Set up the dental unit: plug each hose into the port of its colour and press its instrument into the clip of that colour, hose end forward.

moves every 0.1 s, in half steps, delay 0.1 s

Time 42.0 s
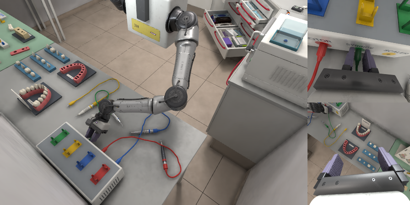C552 R351603520492567426402481493094e402598616 L425711355452560436420500560034e528668385

hold
hold
L501472518
L499446540
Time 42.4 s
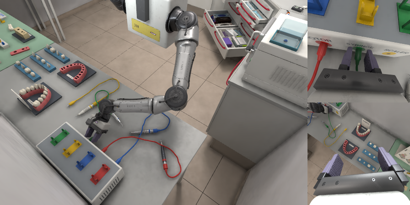C552 R351603520492567426402481493094e402598616 L425711355452560436420500560034e528668385

L481450566500502500500
L457478582500504500500
L443494594500504502500
L441500595500504502500
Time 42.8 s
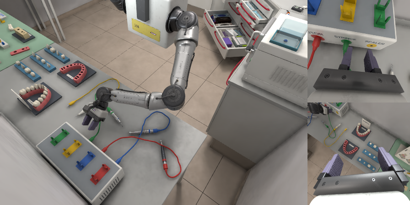C552 R351603520492567426402481493094e402598616 L418703372450560437421500562034e521667386

L443502594498504500500
L442502591498504500500
L442504591500506500500
L441506593500506502500
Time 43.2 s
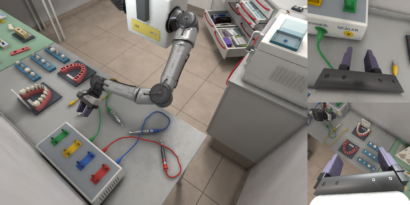C552 R351603520492567426402481493094e402598616 L408703389449559438423500564034e511670391

L444512592500504502500
L444516592500504500500
L444520590500504500500
L444522588500506502500
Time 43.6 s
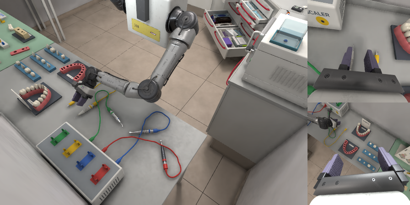C552 R351603520492567426402481493094e402598616 L394706410446559440426500567034e494675404

L452524579
L460522566498504500500
L477514539
L492504513
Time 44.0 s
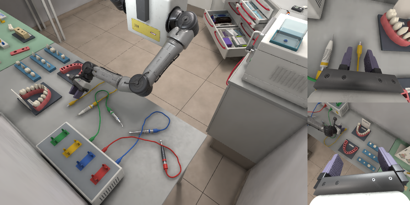C552 R351603520492567426402481493094e402598616 L386710424444558441427500569034e485677414

L500500498
hold
L498504498
L486518485
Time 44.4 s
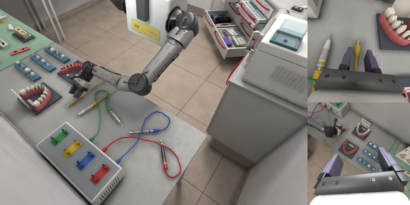C552 R351603520492567426402481493094e402598616 L386711424444558441427500569034e484677414

L476532474
L476534474
L483530483
L492528490502500500500
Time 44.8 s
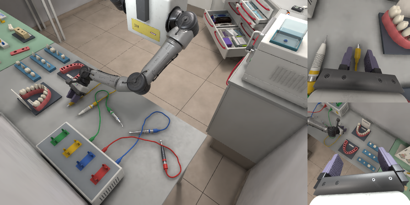C552 R351603520492567426402481493094e402598616 L381717419444558441427500569034e483677417

L497524495
L498514498
hold
L500500500
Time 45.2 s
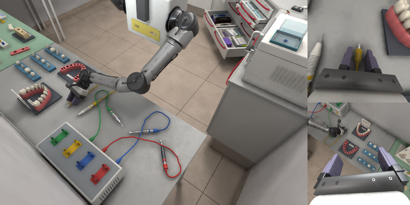C552 R351603520492567426402481493094e402598616 L381720418444559441427500569034e482678418

L500500500500500500466
hold
hold
hold
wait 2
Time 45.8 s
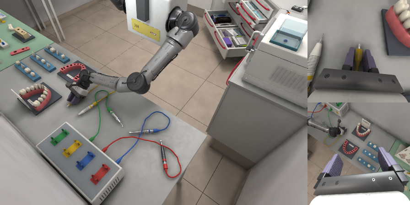C552 R351603520492567426402481493094e402598616 L381720418444559441427500569017e482678418

hold
hold
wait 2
L511472486500498500500
L522448465500496500500
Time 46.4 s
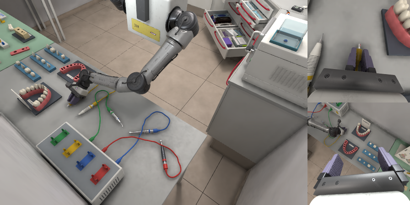C552 R351603520492567426402481493094e402598616 L381720418444559441427500569016e482678418

L537448439500494500500
L548466423500494500500
L555484416500494500500
L557496415500494500500
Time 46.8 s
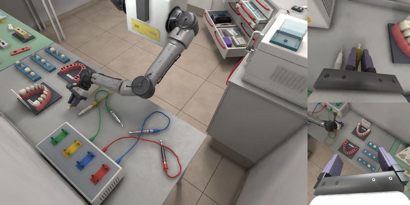C552 R351603520492566426402481493094e402598616 L391711403447559439424500565016e492675405

L558502413
L558502413500494500500
L558502413500494500500
L555500418498494500500
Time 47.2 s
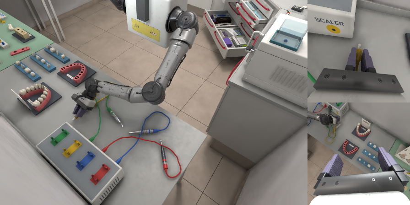C552 R351603520492566426402481493094e402598616 L403711385449559437422499562016e505673396

L547500427498494500500e548484468
L537500441
L520500467
L508500489
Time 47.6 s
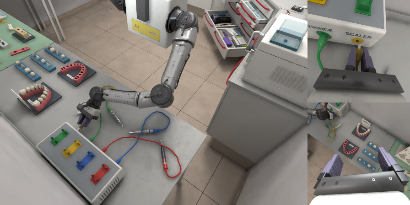C552 R351603520492566426402481493094e402598616 L411711373451558435420500560016e513671391

hold
hold
hold
L497500495
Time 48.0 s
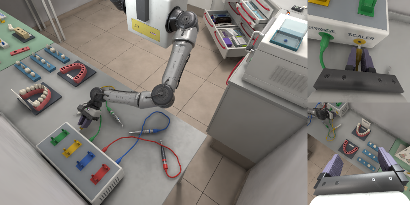C552 R351603520492567426402481493094e402598616 L411711373451558435420500560016e513671391

L492502490
L488500488
L488498486500500502500
L491496484
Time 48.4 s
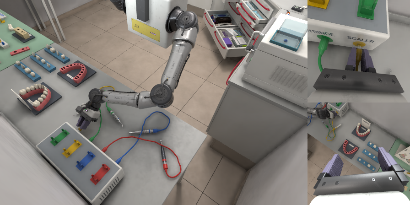C552 R351603520493567426402481493094e402598616 L409711371451558435420500560016e512670391

L487496482
L483494479498500502500
L480492476495500503500
L478490472495500505500
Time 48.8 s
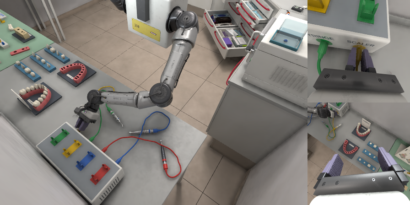C552 R351603521493567426402482493094e402598616 L408711369451558435420500560016e510670391

L474486465493500505500
L470484462493500505500
L472482463493500507500
hold
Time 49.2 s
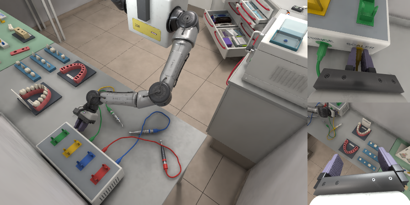C552 R352603521493567426402482493094e402598616 L407711368451558435420500560016e509669392

hold
hold
L485492481497500504500
L495500495500500500500
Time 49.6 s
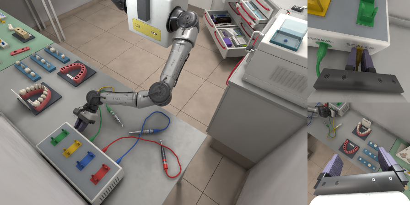C552 R351603521493567426402482493094e402598616 L407711368451558435420500560016e509669391

L500500500502500500500
L500502502502500500518
hold
L500502502
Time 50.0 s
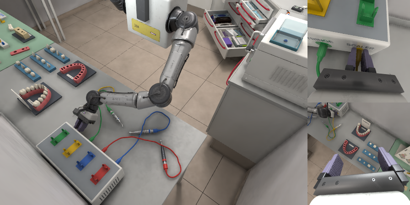C552 R351603520492567426402481493094e402598616 L407711368451558435420500560016e510670391

hold
hold
hold
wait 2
L513474517500498500500
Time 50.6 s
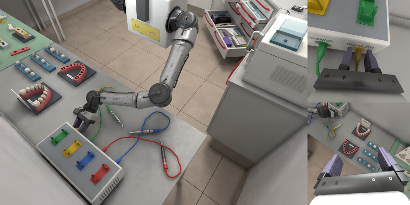C552 R351603520492567426402481493094e402598616 L407711368451558435420499560034e510670391

L527450531500494500500
L538456537502476498500
L543480536505456497516
L544496540507444497500
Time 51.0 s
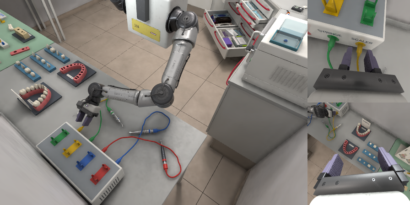C552 R351603520493566426402481493094e402598616 L414704375462560429412499547034e511670391

L545502542507442497500
L549508543507442497500
L549506543507444497500
L544506540506448499500
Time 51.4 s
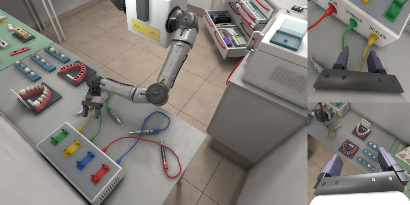C552 R351603520492567426402481493094e402598616 L424705384493564424400500508050e506675397

L536506539506454501500e475498514
L532508536506456501500e466432476
L537504533506454501500e451380457
L542502530506452499500e453380466
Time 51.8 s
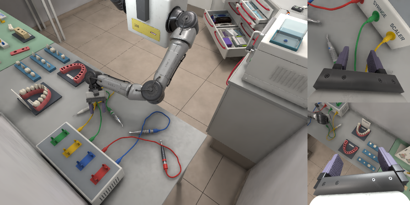C552 R351603520492567426402481493094e402598616 L431706392516567428403499477050e498665394

L546504536506448501500e458408485
L547506547508444501500e466434496
L539504543508450501500e478458500
L529502531506460503500e490478500
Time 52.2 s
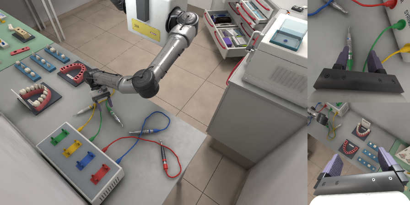C552 R351603520492567426402481493094e402598616 L439707399538570440415499447050e493652392

L519504520504476503500e496490499
hold
hold
hold
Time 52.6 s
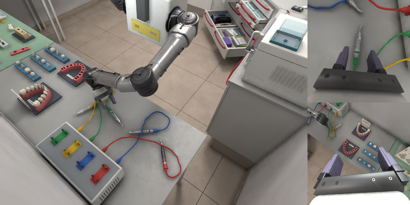C552 R351603520492567426402481493094e402598616 L443707403545572447424499435050e491649392

L513524482500500500484e503488494
L528548466e508482489
L533554463e510486490
L523544472e501488496
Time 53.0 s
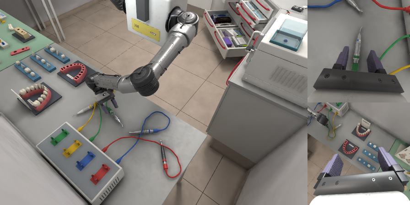C552 R351603520492566426402481493094e402598616 L447715397545572447424500435050e493646391

L511534484e494488501
L505528493e491498505
L503518496
L502506498
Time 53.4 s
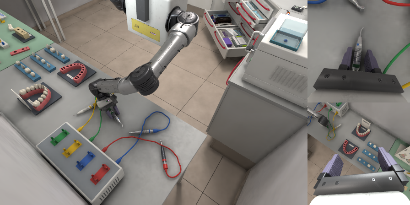C552 R351603520492567426402481493094e402598616 L449721395545572447424500435034e492645391

hold
L500500500500500498466
hold
L500500502500500500500
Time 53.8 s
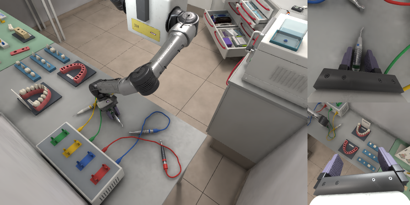C552 R351603520492567426402481493094e402598616 L449721395546571447424500435034e492645391

hold
hold
hold
hold
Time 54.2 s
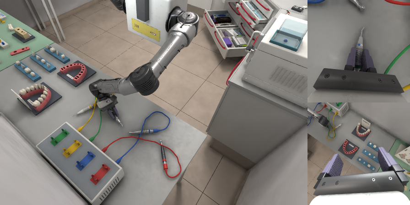C552 R351603520492567426402481493094e402598616 L449721395545572447424500435018e492645391

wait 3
L495462495
L486424487500506500500
L468406472500526500500
L452412459500548500500
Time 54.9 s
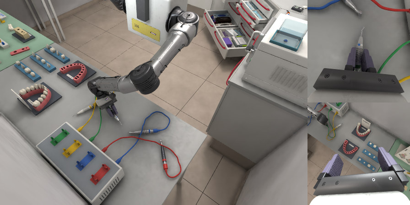C552 R351603520492567426402481493094e402598616 L448713394544572446423500436018e492641390

L441418453500558500500
L436422450500562500500e507424493
L432424448500562500500e511428494
L428428447500562500500e515436494
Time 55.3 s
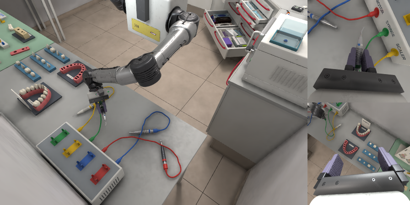C552 R351603520492567426402481493094e402598616 L436696385521572434405500470018e494626388

L424440444500560500500
L419454439500562500500
L414472434500562500500
L410488434500562502500
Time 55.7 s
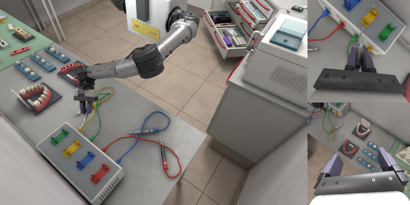C552 R351603520492567426402481493094e402598616 L418683372487572432402501519018e497615386

L412500436500560502500
L418506437500556502500e489524504
L431514441500538502500e478528512
L446518446500518502500
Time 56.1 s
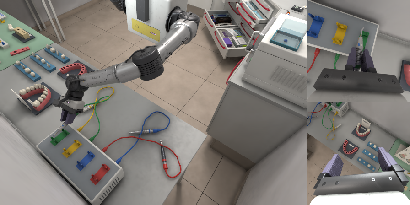C552 R351603520492567426402481493094e402598616 L401682358461571442417500556018e494620388

L456524452502506500500
L463524455
L476518472
hold
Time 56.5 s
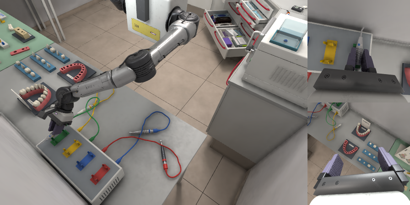C552 R351603520492567426402481493094e402598616 L392686348458572444421500561018e486628392

hold
hold
hold
hold
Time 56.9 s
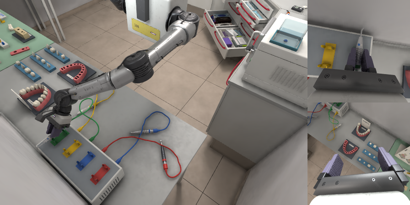C552 R351603520492567426402481493094e402598616 L391687348458572444420500560018e486628393

L500502500
hold
hold
hold
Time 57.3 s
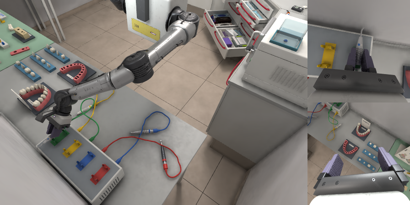C552 R351603520492567426402481493094e402598616 L391687348458572444420500560018e486628393

hold
L500510500
L502520500
L502526500
L500524500
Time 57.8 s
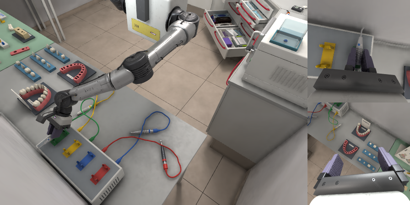C552 R351603520492567426402481493094e402598616 L392690348458572445420500560018e486631393

L502530502
L503534505
L505530505
L505534507
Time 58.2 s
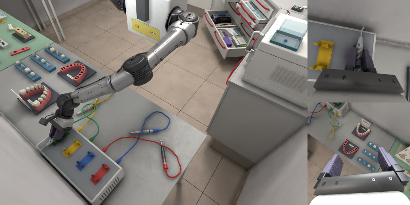C552 R351603520492566426402481493094e402598616 L392693348458571444420500560018e486632393

hold
L505536507
hold
hold
L502520502
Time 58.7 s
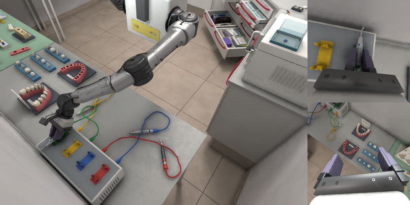C552 R350603520492566426402481493094e402598616 L392693348457571444420500560018e486632393

L500506500
L500502500
L500500500500500498516
L498500500
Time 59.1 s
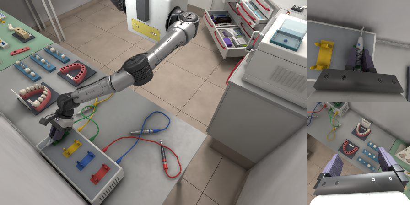C552 R351603520492567426402481493094e402598616 L392693348458571444420500560018e486632393

L498500500
hold
hold
hold
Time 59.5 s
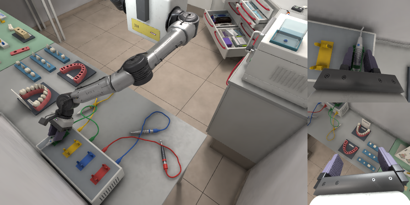C552 R351603520492567426402481493094e402598616 L391693348458571444420500560034e485633394

hold
hold
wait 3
L500498500
hold
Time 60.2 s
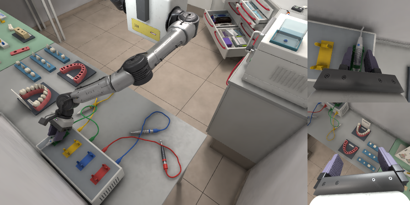C552 R351603520492567426402481493094e402598616 L391693348458571444420500560034e485632394

hold
hold
L513470518e517460485
L525444541
L532448571500506502500
